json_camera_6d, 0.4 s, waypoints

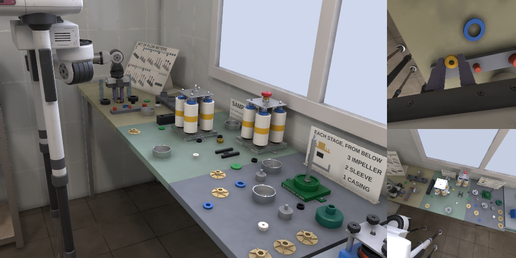R -388 -151 1809, -3 93 37, 88 -15 46, 23. Base. Camera 588, 4 -93 -36
{"arm": {"position": [-0.388, -0.151, 1.809], "rotation": [-0.482, -0.333, 0.810, 0.875, -0.154, 0.458], "gripper": 0.023}, "base": [0.000, 0.000, 0.000]}

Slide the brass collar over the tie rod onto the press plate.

{"arm": {"position": [-0.316, -0.209, 1.732], "rotation": [-0.729, -0.269, 0.629, 0.684, -0.245, 0.687], "gripper": 0.019}, "base": [0.000, 0.000, 0.000]}
